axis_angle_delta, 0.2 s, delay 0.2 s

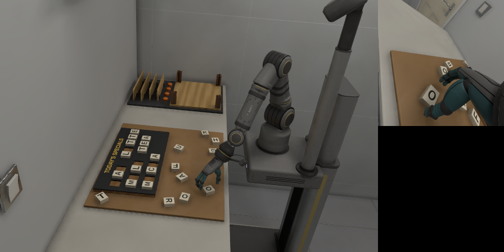R 335 271 53, 1 0 -100, 85 52 1, 64, tips 13 1 104, 18 77 105, 3 78 105. Base. Camera 394 1312 939, 3 -86 -52, -100 -7 6

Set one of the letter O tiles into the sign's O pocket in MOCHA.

position: -0.1 0.1 -0.6; rotation: 0.09 0.71 0.70 0.6; gripper: 6.5; thumb: 0.0 0.0 0.0; index: 0.0 0.1 0.0; middle: 0.0 0.0 0.0
base: 0.0 0.0 0.0
